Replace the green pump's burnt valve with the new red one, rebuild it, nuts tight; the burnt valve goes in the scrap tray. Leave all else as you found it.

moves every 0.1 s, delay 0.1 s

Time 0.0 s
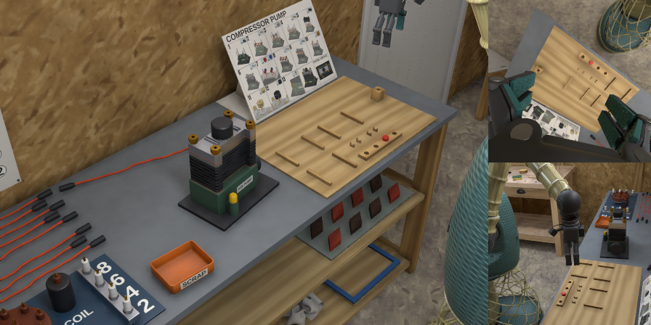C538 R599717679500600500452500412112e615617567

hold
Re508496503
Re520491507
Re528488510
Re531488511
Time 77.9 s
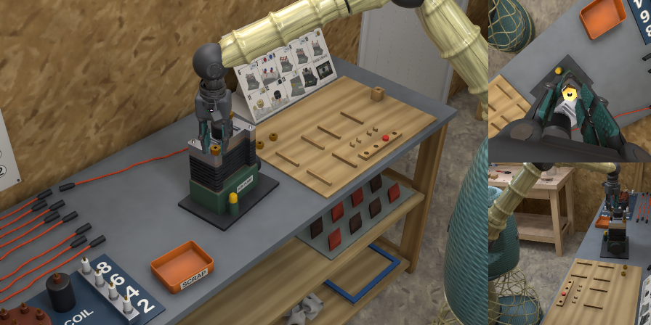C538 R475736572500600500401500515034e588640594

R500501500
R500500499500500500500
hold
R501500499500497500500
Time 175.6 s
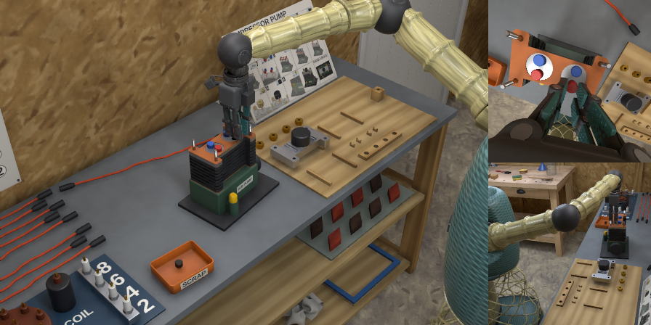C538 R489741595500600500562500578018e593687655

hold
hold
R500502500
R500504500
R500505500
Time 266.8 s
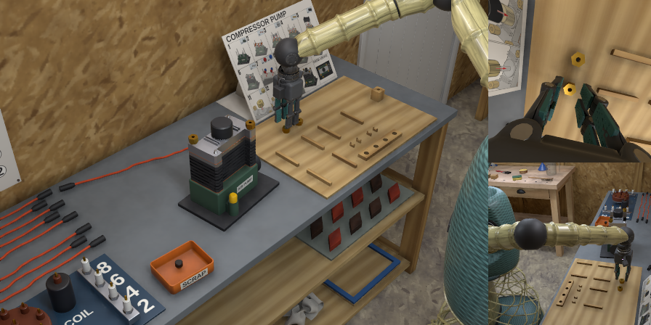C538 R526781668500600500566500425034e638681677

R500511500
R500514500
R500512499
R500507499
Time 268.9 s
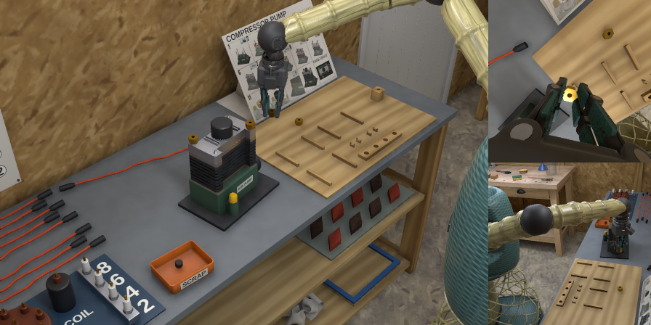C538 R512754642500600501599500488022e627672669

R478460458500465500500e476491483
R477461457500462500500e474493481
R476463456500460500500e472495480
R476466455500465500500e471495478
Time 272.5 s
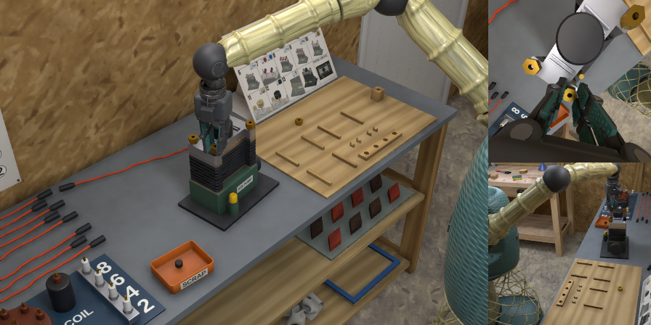C538 R475736572500600500591500460022e584656619

R500502500500555499500e503482476
R500502500500555500500
R500502500501555500500e503483472
R500502500501555499500
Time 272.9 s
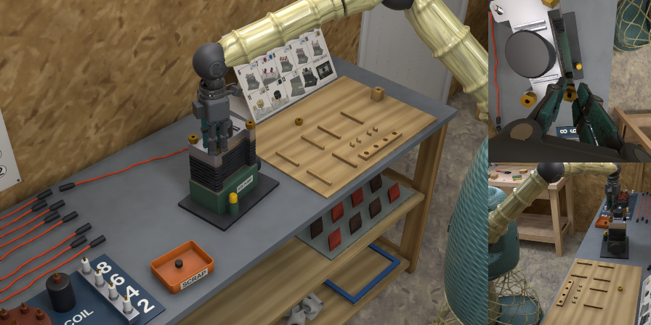C538 R475736572500600499531499405022e586648609

R500502500501555499500
R500501500501555500500e502485467
R500501499501555500500
R500501500501555500500
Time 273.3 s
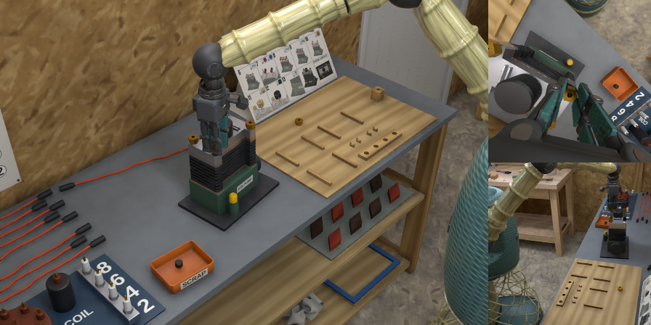C538 R475736572500600499450499413022e587641597

R500501499501555500500e500489463
R500501499501554499500
R500501499500554499500
R501501499501551500500e500496463
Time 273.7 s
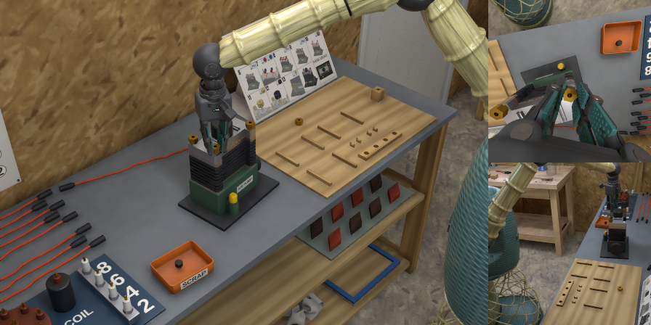C538 R475736572500600499402500479022e588636581

R501500499501547500500e500498478
R500500499501545500500e499500494
R500501499500544500500e499500502
R500501499500538500500e500501502
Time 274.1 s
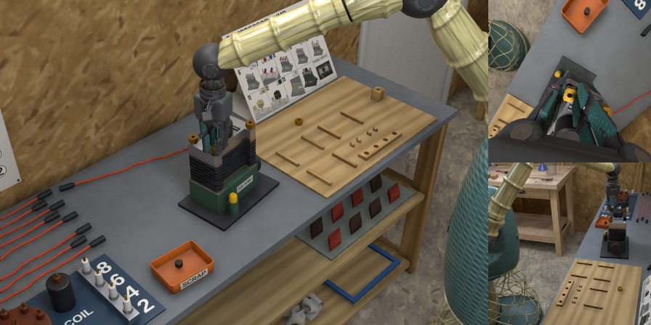C538 R475736572500600500414500551022e588635571

R500500499500529500500
R500500499500518500500
hold
R500500499500501500500
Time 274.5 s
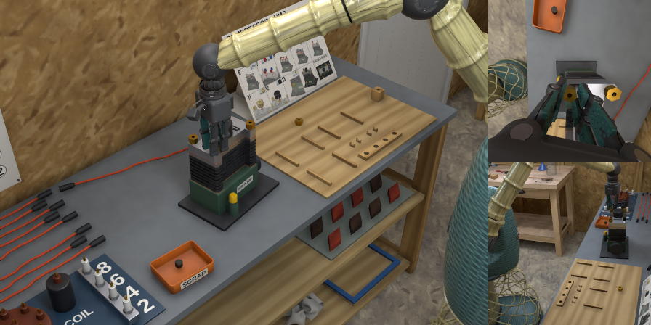C538 R475736572500600500445500583022e588635569

hold
hold
R500500499500500500512
hold
hold
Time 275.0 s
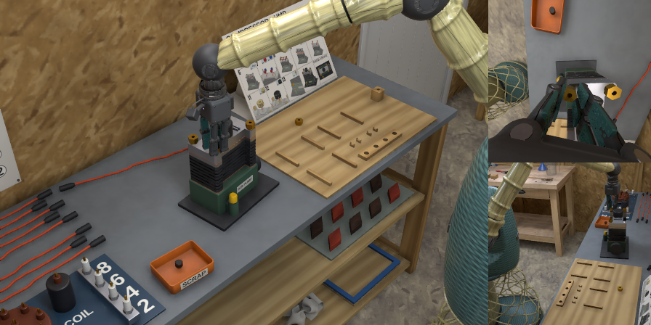C538 R475736572500600500446500584023e588635569

hold
R501500500500492500500
R501500500500477500500e500501519
R500501500500462500500
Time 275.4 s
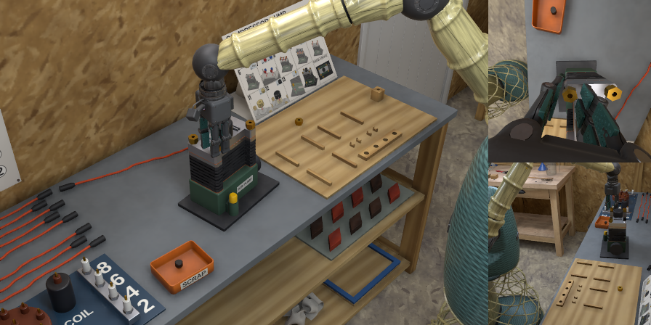C538 R475736572500600500442500581034e588635570

R500500502500450500500
R500500501500444499500e499507541
R500500500500442499500
R500500500499442500500
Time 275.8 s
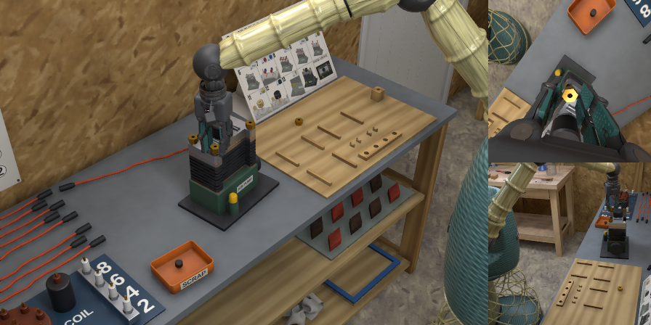C538 R475736572500600501403500524034e588637584

R500500499499442500500e498515538
R500500500500442500500
R500501501500442499500e496518534
R500500500500442499500
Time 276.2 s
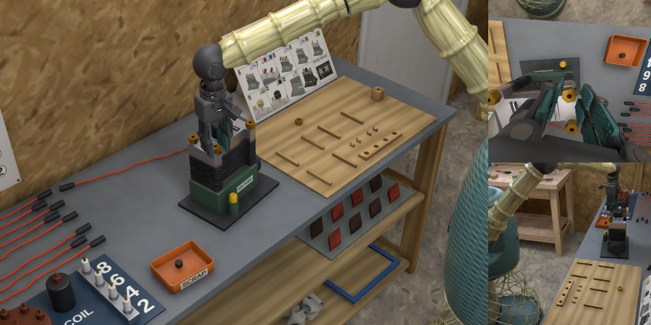C538 R475736572500600500420500439034e587643600

R500500499500443500500e495520530
R500500499500443500500
R500501500499444499500
R500501500499445499500e495520523
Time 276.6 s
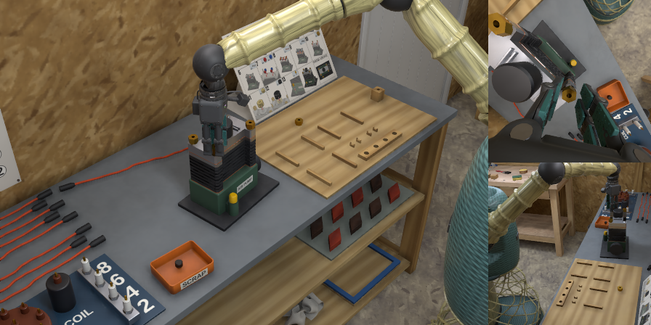C538 R475736572500600501496501400034e585651614

R500501500500445500500e495521523
R500500500500445500500
R500500499500445500500e495520517
R500500499500445500500
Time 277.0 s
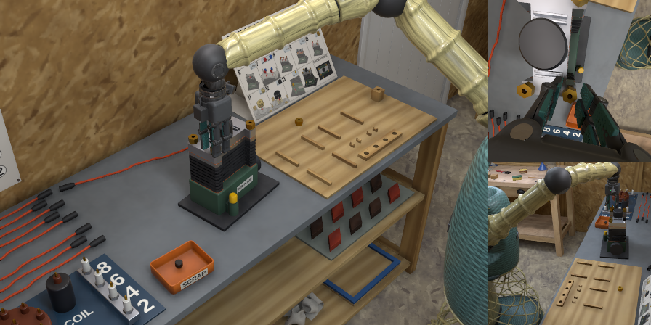C538 R475736573500600500572500431034e583660623

R500501500500446499500e495520515
R500500499500447499500
R500500499500447500500e495519512
R500500499499447500500
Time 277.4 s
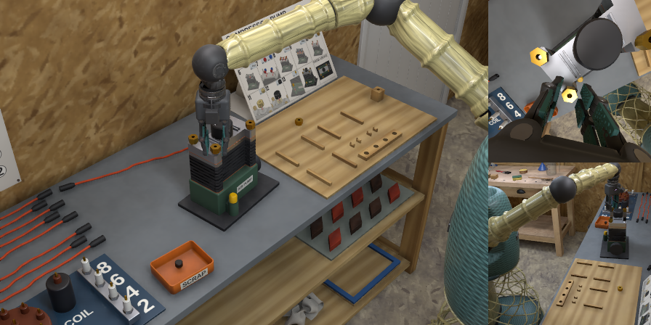C538 R475736572500600500600500507034e581668629

R500500500499450499500e497517510
R500500500500454500500
R500501499500462500500e497512506
R501500500500472500466
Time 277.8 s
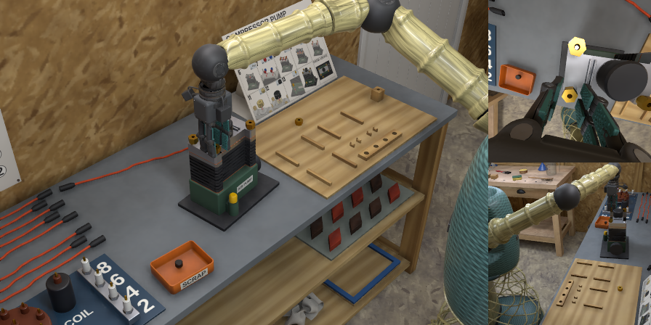C538 R475736572500600500568500574034e579675633

R500500500500484500500
hold
hold
R500500500500501500500
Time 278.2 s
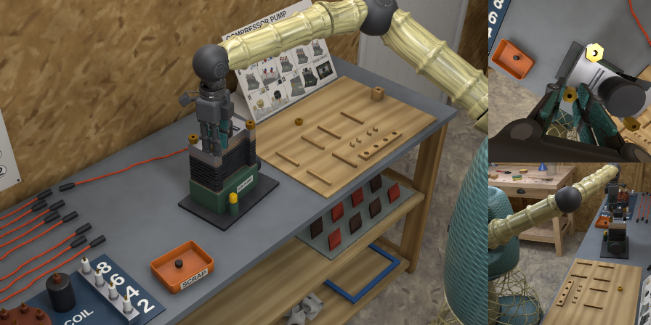C538 R475736572500600500545500589023e579678635

R500500500500512500500e500499499
R500500500500527500500
R500500499500540500500e502489494
R500500499501548500500
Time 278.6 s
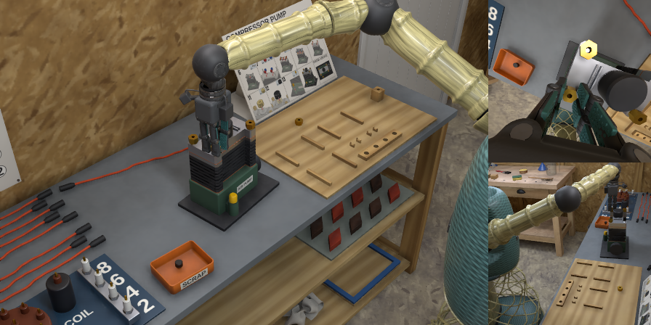C538 R475736572500600500562500579023e579676634

R500500499501552500500e504483490
R500500499500553500500
R500500499500553500500e504482488
R500500499501552500500
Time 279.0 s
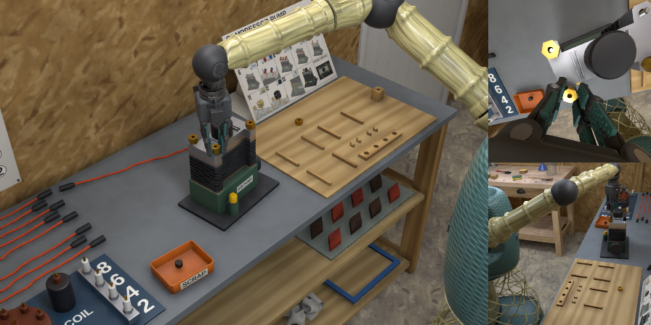C538 R475736572500600500599500514022e581669630

R500500499501553500500e504482486
R500500499501555500500
R500500499500555500500e505480483
R500500499501555500500e505481482
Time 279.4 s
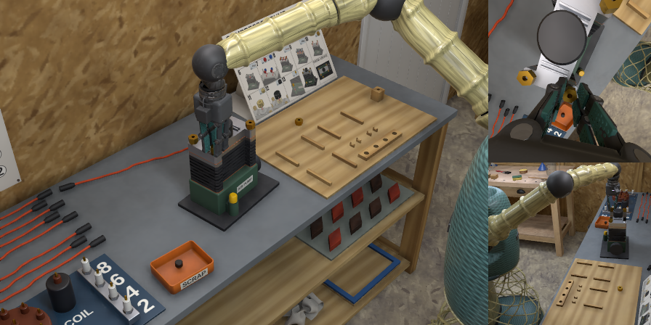C538 R475736572500600500578500437022e583661624

R500500499501556500500
R500499499501556500500e505480478
R500499499501555500500
R500499499501555500500
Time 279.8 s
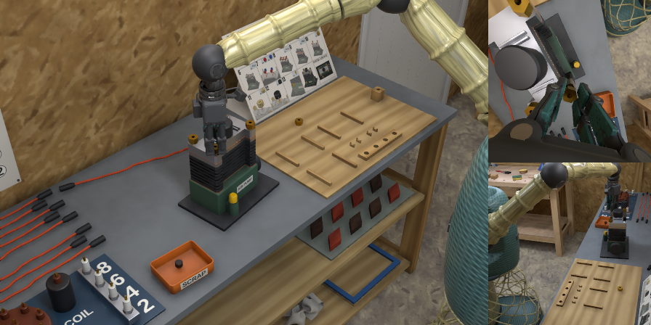C538 R475737572500600500504500400022e585653615

R500499499501555500500e504482472
R500499499501555500500
R500499499501556500500e504483469
R500499499501556500500
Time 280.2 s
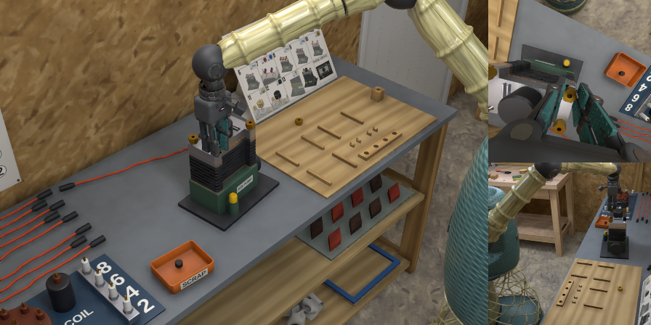C538 R475737572500600500428500431022e586645603

R500499499501555500500
R500499499501555500500e502488464
R500498499501555500500
R501498499501556500500e501491462
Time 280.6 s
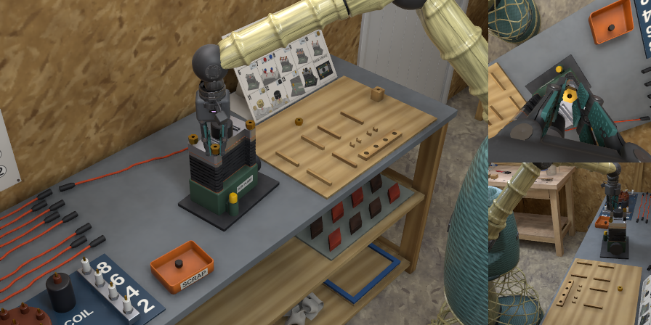C538 R475737572500600500400500509022e587639589

R501498498501553500500
R500498498501547500500
R500498498501539500500e500498478
R500498499501530500500e501499496
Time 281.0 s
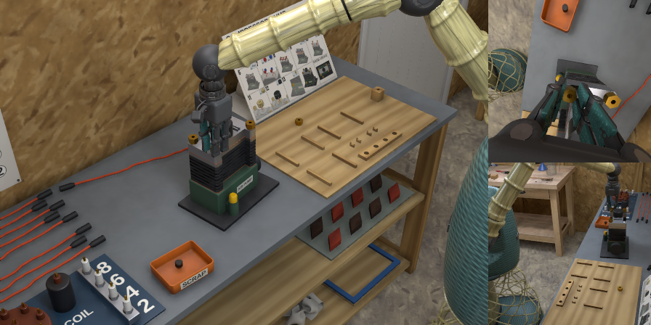C538 R475737572500600500436500577022e587636573

R501498499500519500512
hold
hold
hold
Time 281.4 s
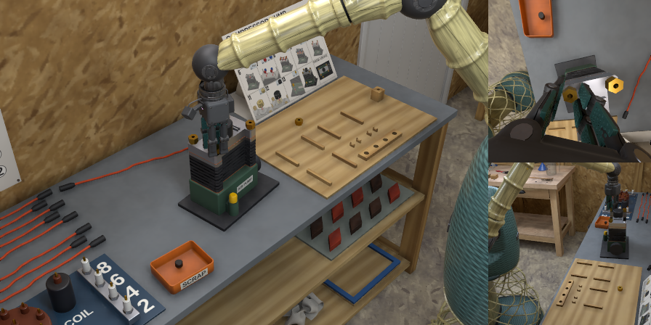C538 R475737572500600500463500593034e588635571

hold
hold
hold
R500500500500485500500
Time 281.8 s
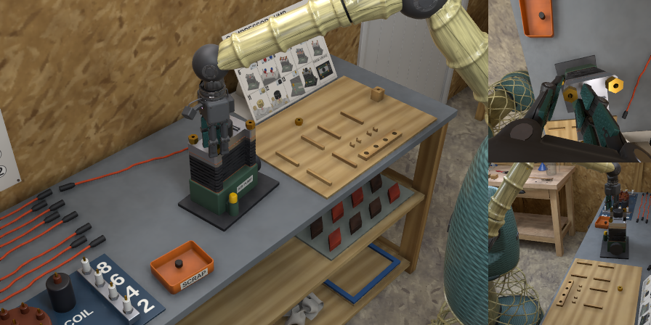C538 R475737572500600500463500593034e588635571

R500500500500468500500e501502524
R500500501500455500500
R500500501500447500500e500507538
R500500499499443500500
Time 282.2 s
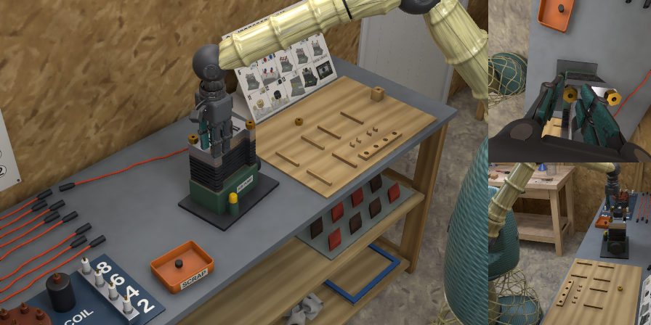C538 R475736572500600500428500569034e588636579

R500500500499442500500
R500500500500442500500e497514537
R500500499500442499500
R500501500500443499500e496517534
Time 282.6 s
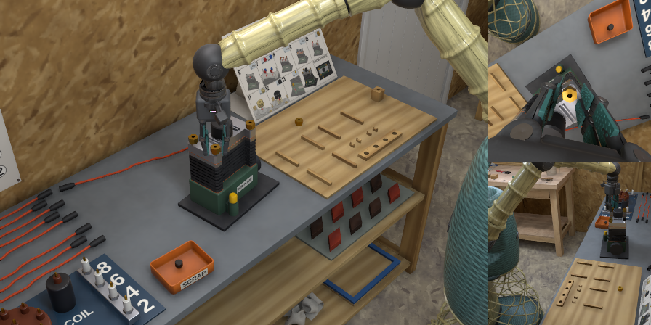C538 R475736572500600500401500488034e587641596

R500501500500443500500
R500500500500442500500e496519531
R500500500500442500500
R500501500499444499500e495521526
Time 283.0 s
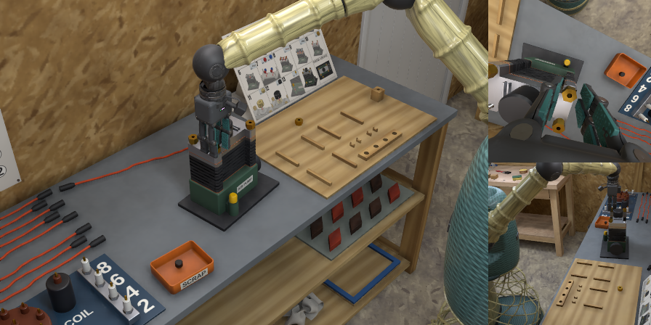C538 R475736572500600501446500416034e586649610

R500500499500445499500
R500500500500445500500e495520521
R500500499500445500500
R500501500500445499500e495521519
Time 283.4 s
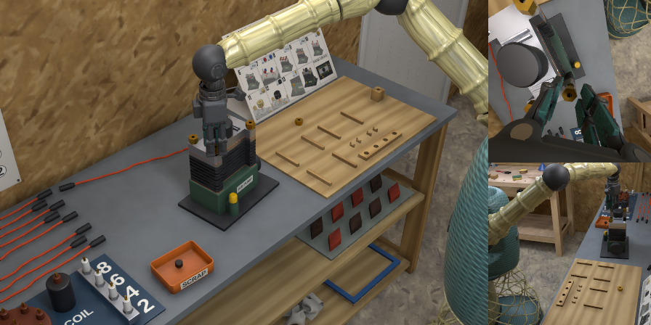C538 R475736572500600500529500404034e584657620

R500500500500445499500
R500500500500446500500e495520515
R500500499499447500500
R500501500499447499500e495519512
